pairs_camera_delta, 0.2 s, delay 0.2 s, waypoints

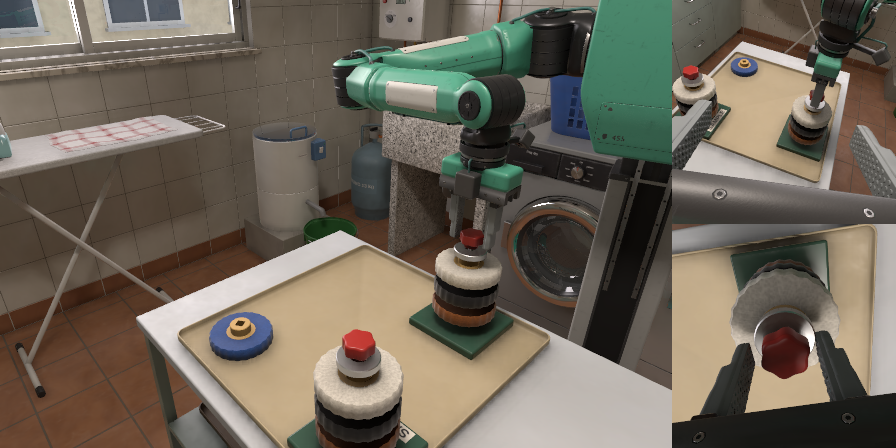R 217 17 756, 1 90 44, 70 31 -65, 49. L 409 -69 453, -79 11 61, 54 -34 77, 110. Base. Camera 533, -1 -90 -44

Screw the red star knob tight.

R: position x=+0 y=+0 z=+0 rotation rx=-0.3 ry=-24.6 rz=-12.2 | L: position x=+0 y=+0 z=+0 rotation rx=-0.1 ry=+0.0 rz=+0.0 | base forward=+0 left=+0 turn_left=+0.0
